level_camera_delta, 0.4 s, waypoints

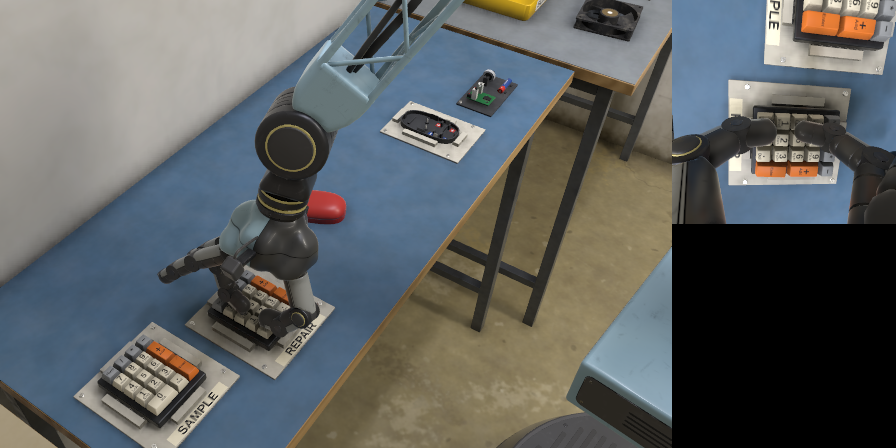R -101 742 563, -23 96 -18, -84 -10 53, 17, tips 0 -19 156, 30 124 157, 0 21 160, -30 125 157. Base. Camera 780, 1 71 70, 100 -1 0

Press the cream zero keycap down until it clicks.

R502482502498500505552t500464511i500500500m500518507r500500500 B500500500
